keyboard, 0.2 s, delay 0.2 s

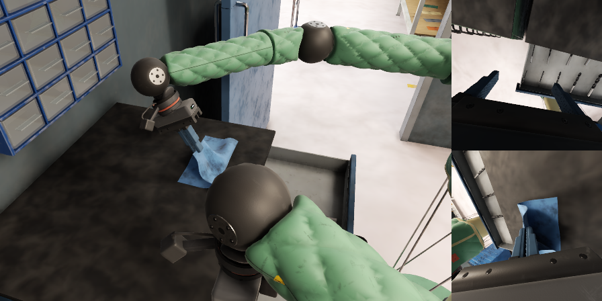R -71 565 710, 48 87 -15, -83 50 25, 2. L 24 481 247, 0 100 0, 29 0 96, 110. Camera 755, 0 63 78, 100 -1 0

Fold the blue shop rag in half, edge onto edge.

R> a9 f4 w2 x1
